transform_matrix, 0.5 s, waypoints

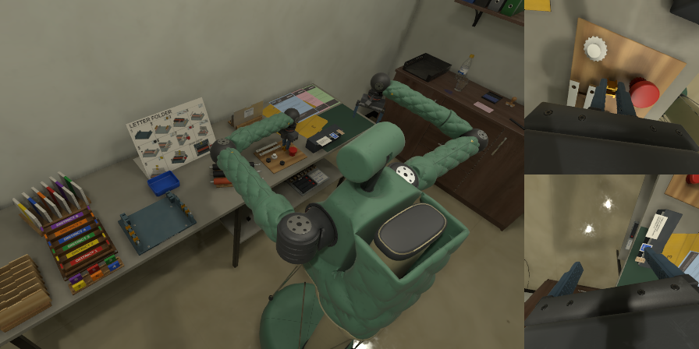R 489 -550 1109, 0 0 -100, 83 56 0, 110. L 742 -275 838, -1 0 -100, -99 -17 1, 18. Base. Camera -277 705 2052, 53 -44 -72, -55 -83 9
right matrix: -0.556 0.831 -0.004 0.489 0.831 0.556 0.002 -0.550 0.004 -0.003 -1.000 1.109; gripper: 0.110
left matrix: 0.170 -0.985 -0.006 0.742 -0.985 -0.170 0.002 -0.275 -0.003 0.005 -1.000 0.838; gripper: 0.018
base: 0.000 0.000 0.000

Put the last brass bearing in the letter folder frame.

right matrix: -0.556 0.831 -0.004 0.489 0.831 0.556 0.003 -0.550 0.005 -0.002 -1.000 1.108
left matrix: 0.208 -0.978 -0.007 0.740 -0.978 -0.208 0.003 -0.256 -0.005 0.006 -1.000 0.885; gripper: 0.000
